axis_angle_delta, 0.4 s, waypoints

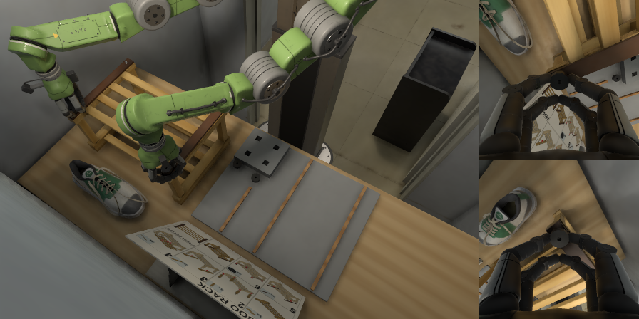R 586 -436 212, -1 0 -100, -57 -82 0, 22, tips 19 -19 146, 18 20 146, -18 6 142, -18 -6 141. L 601 -56 212, 0 1 -100, -91 42 0, 22, tips 18 19 146, 18 -19 146, -18 -6 141, -18 5 141. Base. Camera 822 371 1024, -38 -31 -87, -57 82 -4

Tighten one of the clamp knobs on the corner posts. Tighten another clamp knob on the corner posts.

right position: 1.4 0.8 0.1; rotation: 0.00 0.00 -1.00 53.1; gripper: 0.7; thumb: 0.0 0.8 -0.2; index: 0.0 -1.3 -0.4; middle: 0.0 0.1 0.1; ring: 0.0 -0.1 0.1
left position: 0.9 -1.2 0.0; rotation: -0.01 0.00 -1.00 53.3; gripper: 0.8; thumb: 0.0 -0.9 -0.3; index: 0.0 1.3 -0.4; middle: 0.0 -0.2 0.2; ring: 0.0 0.2 0.2
base: 0.0 0.0 0.0
